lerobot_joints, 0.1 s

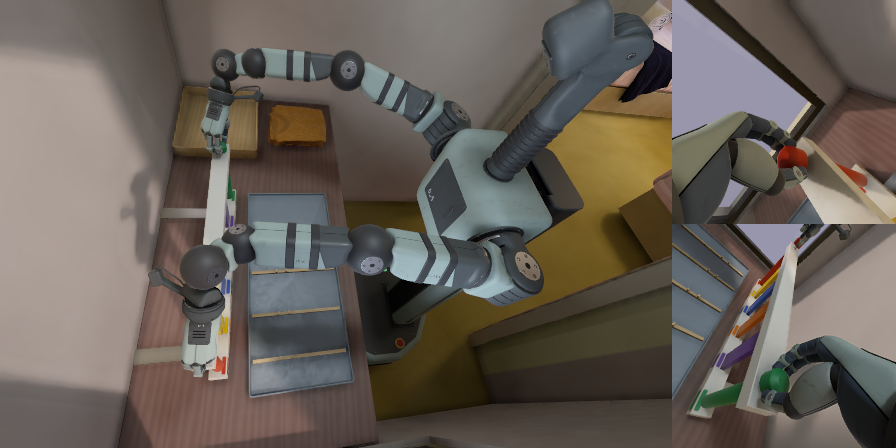R joints 108 23 31 35 -1 -68 -81, 663 -248 1057, 1 0 -100, 37 93 0, 23, tips 13 22 104, 20 56 105, 5 58 105, -9 36 47. L joints 101 -12 -23 23 48 -74 45, 665 280 1064, 1 0 -100, -10 -99 0, 22, tips 13 -21 104, 20 -54 105, 4 -57 104, -9 -36 47. Torso joints 779. Base. Camera 546 391 1727, -22 -49 -84, -98 11 19
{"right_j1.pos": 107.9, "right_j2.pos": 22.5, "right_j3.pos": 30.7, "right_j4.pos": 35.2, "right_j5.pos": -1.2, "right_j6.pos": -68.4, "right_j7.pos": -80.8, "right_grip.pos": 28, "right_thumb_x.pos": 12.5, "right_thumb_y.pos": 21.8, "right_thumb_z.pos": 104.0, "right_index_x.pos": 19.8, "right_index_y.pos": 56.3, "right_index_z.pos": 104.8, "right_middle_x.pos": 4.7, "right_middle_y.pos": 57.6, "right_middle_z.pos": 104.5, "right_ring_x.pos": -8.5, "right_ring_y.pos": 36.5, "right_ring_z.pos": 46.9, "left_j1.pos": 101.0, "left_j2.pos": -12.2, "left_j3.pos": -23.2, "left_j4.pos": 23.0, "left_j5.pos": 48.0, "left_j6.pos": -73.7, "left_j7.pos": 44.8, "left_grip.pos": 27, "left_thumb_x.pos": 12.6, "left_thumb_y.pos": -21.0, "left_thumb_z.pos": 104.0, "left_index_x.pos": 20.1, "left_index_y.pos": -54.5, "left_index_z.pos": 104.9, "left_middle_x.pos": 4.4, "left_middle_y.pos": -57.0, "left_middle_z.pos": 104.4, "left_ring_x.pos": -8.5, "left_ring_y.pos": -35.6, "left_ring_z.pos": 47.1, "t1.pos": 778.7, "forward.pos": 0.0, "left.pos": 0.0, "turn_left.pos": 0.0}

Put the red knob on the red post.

{"right_j1.pos": 107.9, "right_j2.pos": 22.6, "right_j3.pos": 30.7, "right_j4.pos": 35.2, "right_j5.pos": -1.2, "right_j6.pos": -68.5, "right_j7.pos": -80.8, "right_grip.pos": 10, "right_thumb_x.pos": 16.8, "right_thumb_y.pos": 46.7, "right_thumb_z.pos": 94.9, "right_index_x.pos": 18.4, "right_index_y.pos": 42.5, "right_index_z.pos": 100.3, "right_middle_x.pos": 4.7, "right_middle_y.pos": 45.5, "right_middle_z.pos": 99.9, "right_ring_x.pos": -8.5, "right_ring_y.pos": 36.1, "right_ring_z.pos": 46.9, "left_j1.pos": 101.0, "left_j2.pos": -12.2, "left_j3.pos": -23.7, "left_j4.pos": 23.0, "left_j5.pos": 47.3, "left_j6.pos": -74.1, "left_j7.pos": 45.4, "left_grip.pos": 9, "left_thumb_x.pos": 14.9, "left_thumb_y.pos": -46.0, "left_thumb_z.pos": 94.7, "left_index_x.pos": 18.1, "left_index_y.pos": -41.6, "left_index_z.pos": 101.2, "left_middle_x.pos": 4.3, "left_middle_y.pos": -44.8, "left_middle_z.pos": 99.9, "left_ring_x.pos": -8.5, "left_ring_y.pos": -35.7, "left_ring_z.pos": 47.0, "t1.pos": 778.0, "forward.pos": 0.0, "left.pos": 0.0, "turn_left.pos": 0.0}
